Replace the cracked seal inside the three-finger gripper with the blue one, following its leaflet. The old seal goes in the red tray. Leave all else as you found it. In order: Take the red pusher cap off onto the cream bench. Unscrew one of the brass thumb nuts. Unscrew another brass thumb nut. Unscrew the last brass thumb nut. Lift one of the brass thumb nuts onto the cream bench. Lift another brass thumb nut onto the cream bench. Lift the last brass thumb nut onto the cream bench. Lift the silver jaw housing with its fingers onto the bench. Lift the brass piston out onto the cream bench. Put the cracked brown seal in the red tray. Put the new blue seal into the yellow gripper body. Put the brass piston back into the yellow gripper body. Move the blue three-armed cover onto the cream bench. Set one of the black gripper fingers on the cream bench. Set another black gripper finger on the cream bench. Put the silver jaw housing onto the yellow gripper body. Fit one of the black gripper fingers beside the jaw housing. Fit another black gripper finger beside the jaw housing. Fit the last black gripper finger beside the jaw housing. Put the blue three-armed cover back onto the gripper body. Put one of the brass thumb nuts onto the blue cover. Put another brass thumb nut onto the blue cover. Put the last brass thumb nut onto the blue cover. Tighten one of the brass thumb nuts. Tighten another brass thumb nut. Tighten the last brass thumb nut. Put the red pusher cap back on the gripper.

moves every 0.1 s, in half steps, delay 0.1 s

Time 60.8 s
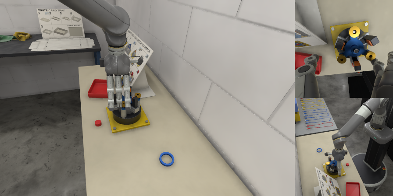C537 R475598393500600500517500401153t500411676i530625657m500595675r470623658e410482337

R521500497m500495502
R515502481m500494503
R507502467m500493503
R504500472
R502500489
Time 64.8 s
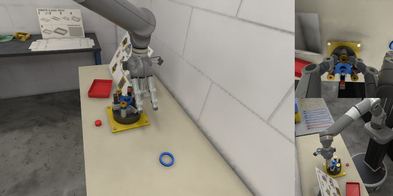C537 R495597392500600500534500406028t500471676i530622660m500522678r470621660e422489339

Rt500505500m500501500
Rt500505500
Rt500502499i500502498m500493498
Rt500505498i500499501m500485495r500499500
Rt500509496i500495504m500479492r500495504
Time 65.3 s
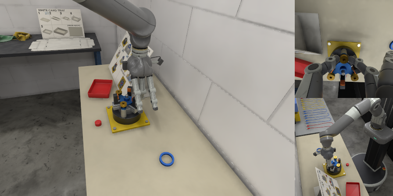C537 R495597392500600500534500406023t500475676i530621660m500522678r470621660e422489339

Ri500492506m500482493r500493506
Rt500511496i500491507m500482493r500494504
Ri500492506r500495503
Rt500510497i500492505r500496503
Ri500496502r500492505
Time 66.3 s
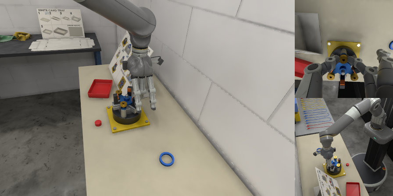C537 R495595392500600500534500406021t500476675i530601674m500520678r470604672e422488338

R502450497500502500500i500495502r500497501
R512462484500512500500r500497501
R527484469498526499500i500496501r500495502
R542508453497542501500
R548526443499552502500r500495502
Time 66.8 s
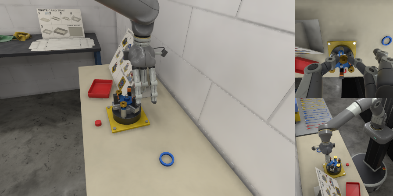C537 R499587387501600499520499402021t500475675i530595676m500520678r470598675e422486336

R550540440500554500500
R549546441498554499500
R547556445498550499500
R544566450498546499500
R538578455500540500500
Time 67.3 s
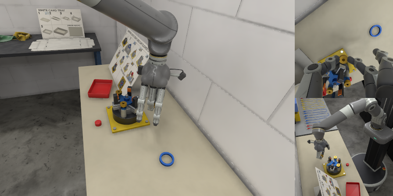C537 R513600371499600498469498405021t500475675i530594676m500520678r470595676e430494338

R529584466500530500500
R516580479499518497500
R505566492499508497500e519526507
R501544498
R501528498t500508498m500487496
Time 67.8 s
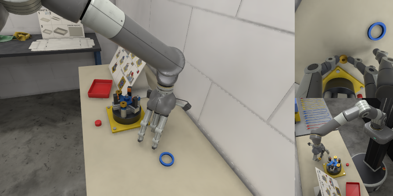C537 R518621364499600498450498413021t500475675i530594676m500519678r470595676e438503341

Rt500503499m500495499
R497502501t500499500m500501500
Rt500497500m500502499
Rt500496500m500502499
Rt500495500m500503499
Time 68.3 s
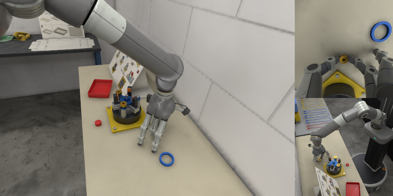C537 R519623364500600498450498413025t500475675i530594676m500523678r470595676e438503341

R499502502t500492501i500513493m500507500r500514493
Rt500491501i500520489r500517491
Rt500491501i500518490r500517490
Rt500492501i500517489r500516489
Rt500493501i500511492r500513490
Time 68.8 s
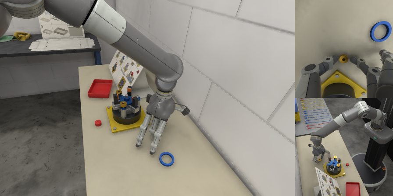C537 R518623364500600498450498413039t500468675i530614666m500529678r470612667e438503341

Ri500508494r500510492
Rt500495501i500503497
Rt500496502
Rt500497502i500502498
Rt500498502
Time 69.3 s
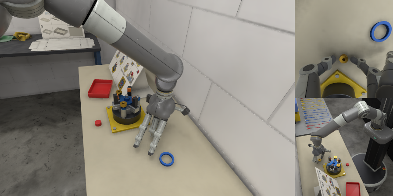C537 R518623364500600498450498413042t500464676i530624658m500530678r470624657e438503341

R499500502
R499482502t500499501
R499456502
R494426506t500504499
R484412511500502500500t500505499
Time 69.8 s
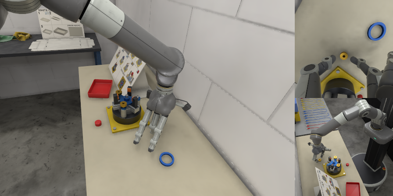C537 R518613365500600498451498413043t500464677i530624657m500530678r470624657e435499340

R470412521500504500500
R457418530499504502500
R446428537499506502500
R437438543500508500500
R431448549500508500500t500505499i500498502m500495499r500499501
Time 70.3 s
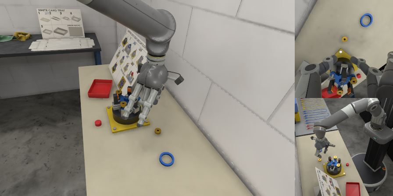C537 R505592373500600499446499416039t500468676i530625657m500530678r470624657e421487338

R426458553499508502500t500501499i500501500m500500501r500500499
R425468552499508502500m500500501
R422476555502508501500t500499500r500501499
R421488554500508500500
R425500552500508500500
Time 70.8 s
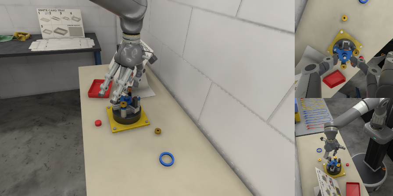C537 R484583388500600500439500421037t500469675i530624657m500529679r470625656e406481338

R440518542499506502500
R457530530500504500500
R479544515502502501500
R493552503
R503546499
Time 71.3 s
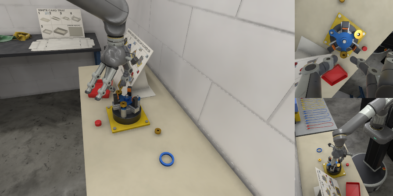C537 R474593395500600500436500423037t500469676i530624658m500529679r470625657e401483342

R501530498500500500500
R498514499
hold
hold
Rt500503500m500495499
Rt500504500m500494499
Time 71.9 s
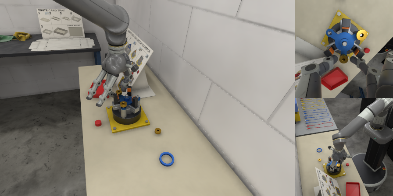C537 R474597395500600500436500423036t500470676i530624658m500528678r470625657e402485344

Rm500494500
Rt500504500m500495500
Rt500504500m500495500
Rt500504500m500495500
Rt500499500m500499500
Rt500503499i500499501m500493497r500498502
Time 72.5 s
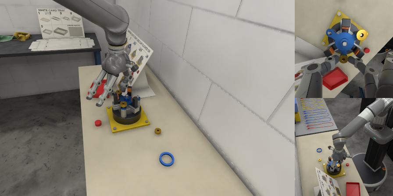C537 R474597395500600500436500423024t500474676i530624658m500521679r470625657e402485344

Rt500508497i500495504m500486494r500493506
Rt500511496i500491507m500483493r500493506
Ri500492507r500492506
Rt500511497i500492506m500484494r500492506
Rt500510497i500492506r500492506
